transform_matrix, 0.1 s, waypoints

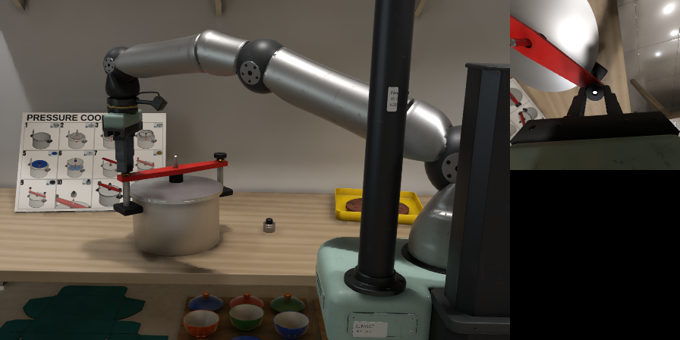R 395 625 211, 0 0 -100, -99 15 0, 30. Base. Camera -830 323 498, 97 1 -23, 1 -100 2
matrix: -0.153 -0.988 0.004 0.395 -0.988 0.153 0.001 0.625 -0.002 -0.003 -1.000 0.211; gripper: 0.030
base: 0.000 0.000 0.000

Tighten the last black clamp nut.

matrix: -0.161 -0.987 0.004 0.395 -0.987 0.161 0.001 0.625 -0.002 -0.004 -1.000 0.211; gripper: 0.046
